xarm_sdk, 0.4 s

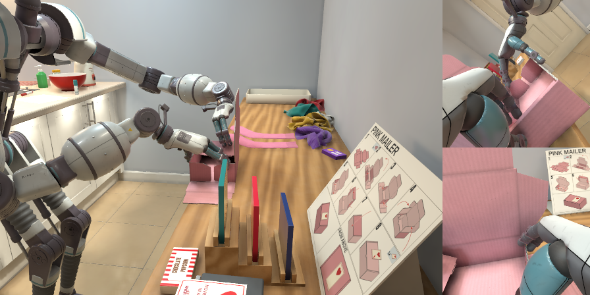R 714 -38 66, 28 54 -80, 93 -35 9, 119, tips 22 -18 150, 30 132 151, 6 134 152. L 753 162 71, 31 -35 -88, 5 93 -35, 27, tips 21 -34 152, 30 -82 154, 6 -81 154. Base. Camera 935 -1098 476, -15 94 -32, 99 16 -1
right.set_servo_cartesian([714.2, -37.7, 66.2, 173.8, -36.6, 73.0])
right.set_gripper_position(850)
right.move_thumb(21.8, -17.6, 150.3)
right.move_index(30.2, 132.4, 151.5)
right.move_middle(5.5, 134.4, 152.4)
left.set_servo_cartesian([753.1, 161.6, 71.2, -158.3, 17.9, -176.4])
left.set_gripper_position(190)
left.move_thumb(21.1, -34.5, 152.5)
left.move_index(29.6, -81.8, 153.9)
left.move_middle(5.8, -81.1, 153.6)
base.move(0.0, 0.0, 0.0)

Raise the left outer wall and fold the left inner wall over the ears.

right.set_servo_cartesian([714.7, -37.3, 65.5, 174.1, -36.8, 72.9])
right.move_thumb(21.8, -16.4, 149.4)
right.move_index(27.1, 135.9, 149.8)
right.move_middle(9.3, 128.4, 153.4)
left.set_servo_cartesian([755.2, 157.7, 43.0, -171.0, 19.6, -176.4])
left.set_gripper_position(79)
left.move_thumb(22.1, -39.4, 151.7)
left.move_index(29.5, -79.2, 154.2)
left.move_middle(5.7, -80.6, 153.6)
